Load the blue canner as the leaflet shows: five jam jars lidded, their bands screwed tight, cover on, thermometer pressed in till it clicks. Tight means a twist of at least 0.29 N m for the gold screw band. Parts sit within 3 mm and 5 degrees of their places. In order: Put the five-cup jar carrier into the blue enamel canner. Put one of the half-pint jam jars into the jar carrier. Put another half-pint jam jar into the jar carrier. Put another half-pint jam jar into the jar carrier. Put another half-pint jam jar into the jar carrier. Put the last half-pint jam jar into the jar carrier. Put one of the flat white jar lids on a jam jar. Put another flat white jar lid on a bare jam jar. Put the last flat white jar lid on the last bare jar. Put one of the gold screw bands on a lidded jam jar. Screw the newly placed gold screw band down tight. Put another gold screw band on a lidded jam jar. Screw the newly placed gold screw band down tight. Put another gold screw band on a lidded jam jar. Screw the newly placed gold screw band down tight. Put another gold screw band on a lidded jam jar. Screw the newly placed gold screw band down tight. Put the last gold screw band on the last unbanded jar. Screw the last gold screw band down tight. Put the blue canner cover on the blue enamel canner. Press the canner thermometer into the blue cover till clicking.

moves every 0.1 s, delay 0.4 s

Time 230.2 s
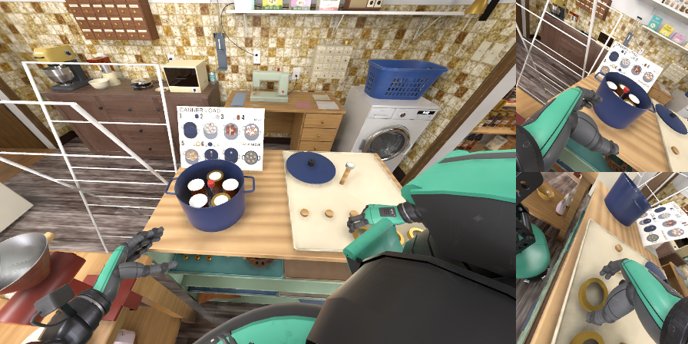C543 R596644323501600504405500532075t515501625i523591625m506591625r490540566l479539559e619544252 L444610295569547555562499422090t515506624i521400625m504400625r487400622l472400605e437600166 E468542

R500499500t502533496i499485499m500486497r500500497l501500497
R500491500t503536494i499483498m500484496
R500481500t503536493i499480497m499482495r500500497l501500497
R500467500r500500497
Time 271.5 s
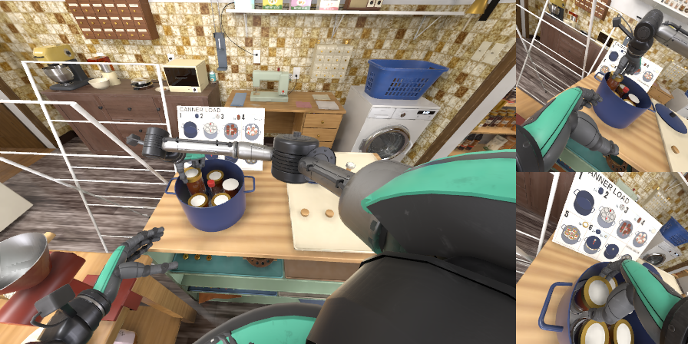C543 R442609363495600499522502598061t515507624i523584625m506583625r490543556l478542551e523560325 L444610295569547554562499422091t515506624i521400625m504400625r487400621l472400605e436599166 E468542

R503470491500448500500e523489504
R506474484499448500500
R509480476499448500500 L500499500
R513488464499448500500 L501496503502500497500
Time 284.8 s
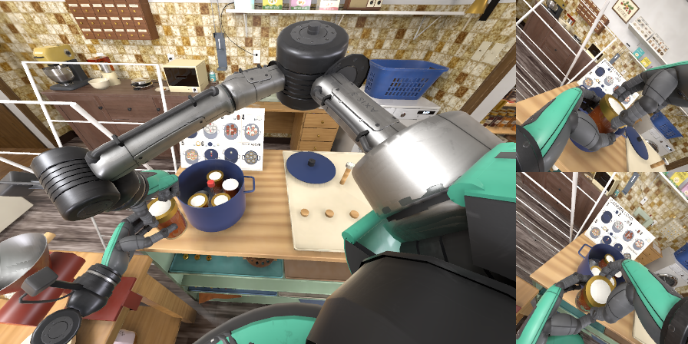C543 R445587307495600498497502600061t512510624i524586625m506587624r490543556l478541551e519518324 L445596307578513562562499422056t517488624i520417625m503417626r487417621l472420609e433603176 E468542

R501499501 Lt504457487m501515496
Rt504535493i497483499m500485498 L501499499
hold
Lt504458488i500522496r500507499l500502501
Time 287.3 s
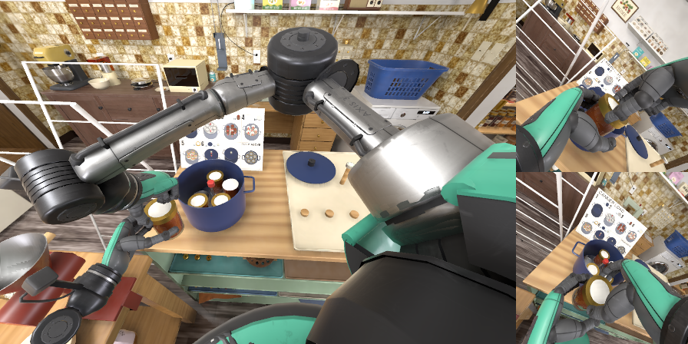C543 R445587307495600499512502599061t520510625i522586626m505586625r490543556l478541551e516520323 L446596307578513561562499421071t515495624i521410626m504409626r487408621l472410608e432603176 E468542

R522499543501507501500 L499512487493500509500i500501500
R509497556 L499515484491500511500m500501500
R493496564 L499516483490500512500
R481495567500499501500e505503502 L498516483491500511500
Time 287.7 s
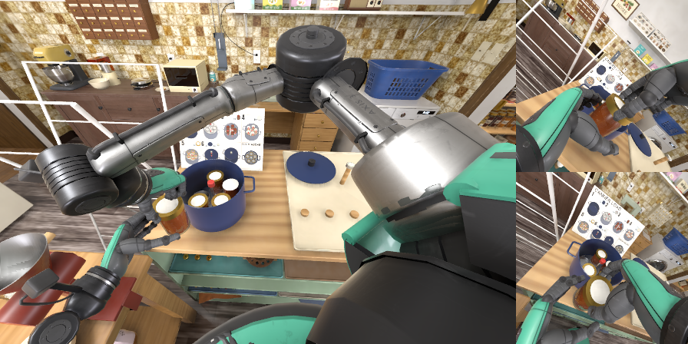C543 R449587311494600499515502599061t517510625i523586626m506586625r490543556l478541551e520519325 L446598306577517561562499421091t515506624i521400625m504399625r487399621l473403606e433603175 E468542

R477495565e497504500 L498513486492500509500
R479495559501498501500t500534493m501484497e492505499 L499510490494500507500
R483496551e489505498 L500506493496500505500
R487496538e491505498 L501502496
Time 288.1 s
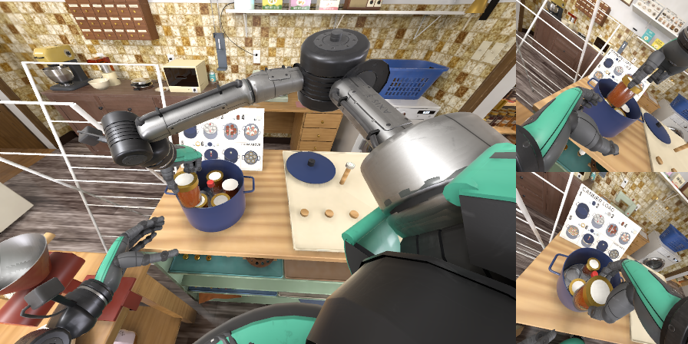C543 R450587334493600500520502598061t517510625i523586625m506586625r490543556l478541551e529520328 L444605299573537557562499422091t515506624i521400625m504400625r487400621l473404606e433601169 E468542

R491496524e492503498
R494497511501499501500e496502499
Re499498499
hold
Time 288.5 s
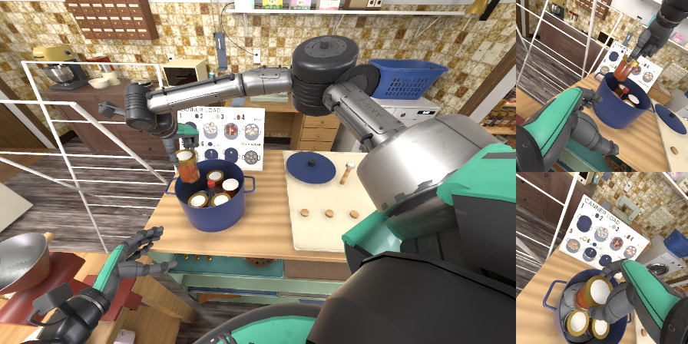C543 R443586357493600499518502598061t515510624i523586625m506587625r490543556l478541551e527522328 L444609295569547554562499422091t515506624i521400625m504400625r487400621l473404606e435599166 E468542

hold
hold
hold
hold
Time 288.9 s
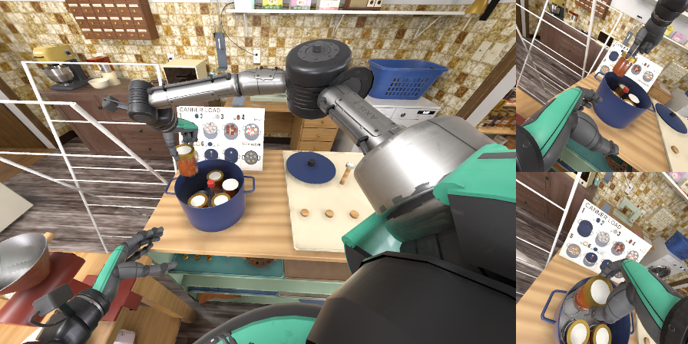C543 R441586362492600500517501598061t515510624i523586625m506587625r490543556l478541551e525523327 L444609295569547554562499422091t515506624i521400625m504400625r487400621l473404606e435599166 E468542

hold
hold
L501501499
R500498499
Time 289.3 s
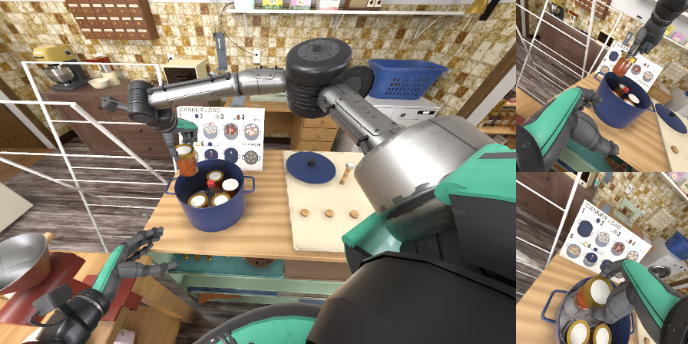C543 R441586362492600500517501598061t515510624i523586625m506587625r490543556l478541551e525523327 L444609295569547554562499422091t515506624i521400625m504400625r487400621l473404606e435599166 E468542

hold
Rt503534493
R501498499
R501499499
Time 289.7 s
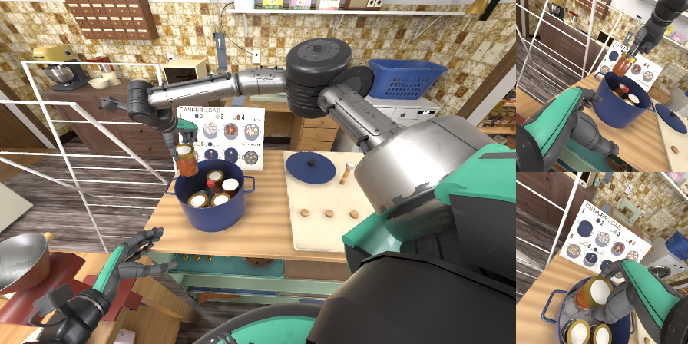C543 R441586362492600500517501598061t515510624i523586625m506587625r490543556l478541551e525523327 L444610295569547554562499422091t515506624i521400625m504400625r487400621l473404606e435599166 E468542

R501507499
R500517500500500499500
R500532500500500497500
R500543500500500497500
R501552500500500497500e490525499
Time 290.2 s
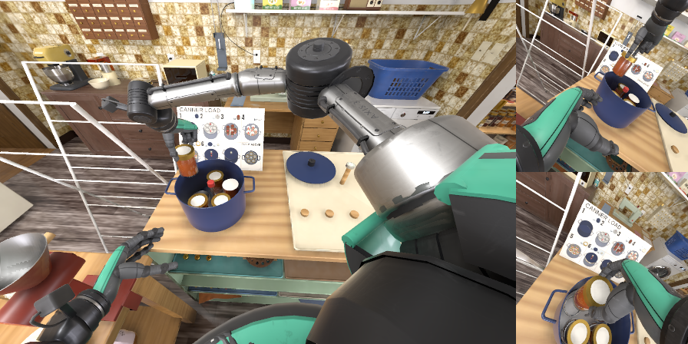C543 R441586362492600500517501598061t516510625i523586625m506587625r490543556l478541551e525523327 L444610295569547554562499422091t515506624i521400625m504400625r487400621l473404606e435599166 E468542

R501553500e489525498
R501545500e491520497
R500534499500500500500
R500522499
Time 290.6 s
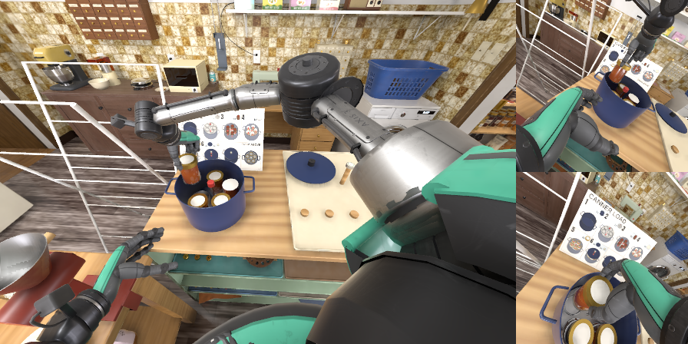C543 R441598362495600500517501598061t516510625i523586625m506587625r490543556l478541551e522529327 L444610295569547554562499422091t515506624i521400625m504400625r487400621l473404606e435599166 E468542

R500517499
R500511500
R501511500
R500511500
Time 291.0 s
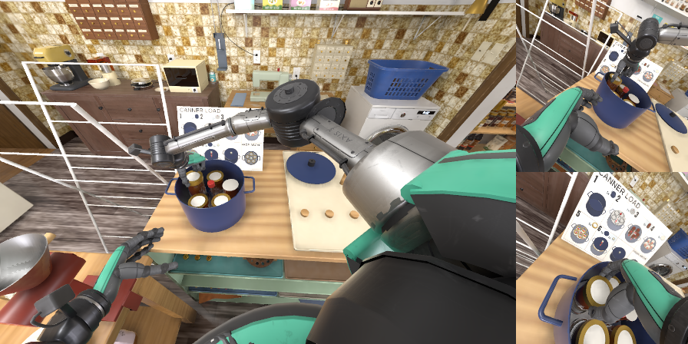C543 R441616362497600500517501598061t516510625i523586625m506587625r490543556l478541551e518538326 L444610295569547554562499422091t515506624i521400625m504400625r487400621l473404606e435599166 E468542

R500509500
R500505499
hold
hold
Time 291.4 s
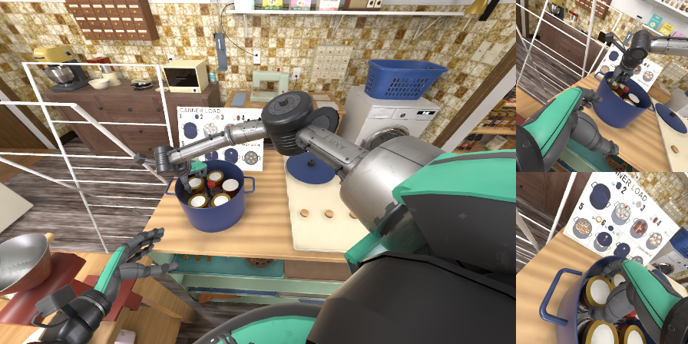C543 R441624362497600499518501598061t516510625i523586625m506587625r490543556l478541551e517542326 L444610295569547554562499422091t515506624i521400625m504400625r487400621l473404606e435599166 E468542

hold
hold
R500499500t501518498i499491500m500491499
Rt501500500i500499500m500499500
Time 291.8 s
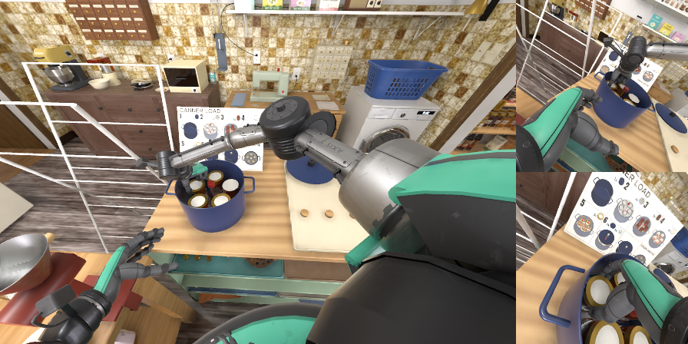C543 R441627362497600500518501598061t516510625i523586626m506587625r490543556l478541551e516544325 L444610295569547554562499422091t515506624i521400625m504400625r487400621l473404606e435599166 E468542

R500498499t500499500i500501500m500501500
Rt500499500i500502500m500502500
Rt500499500i500502500m500502500
Rt500498500i500503500m500502500
Rt500492500i500506500m500506500r500499502l500500502
Rt499495500i500505500r500498506l500499503
Rt499497500i500502500m500503500r500499505l501498506
R500498500t499501500i500498500m500499500r500499503 L500500500
